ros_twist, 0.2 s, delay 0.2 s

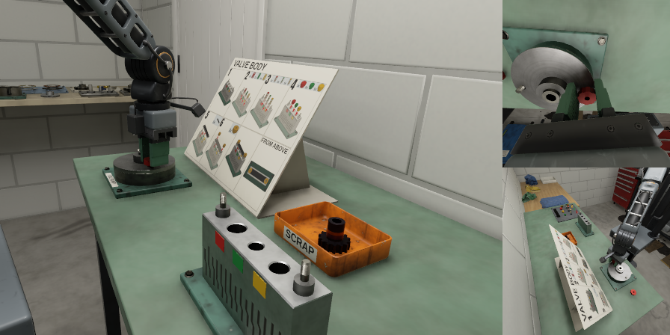R 459 172 68, 0 0 -100, 8 -100 0, 28. Camera 154 -492 297, 62 72 -33, 77 -64 4

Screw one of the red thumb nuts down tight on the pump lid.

twist: {linear: {x: -0.007, y: -0.017, z: 0.000}, angular: {x: -0.04, y: -0.03, z: -2.15}}
gripper: {position: 0.022}
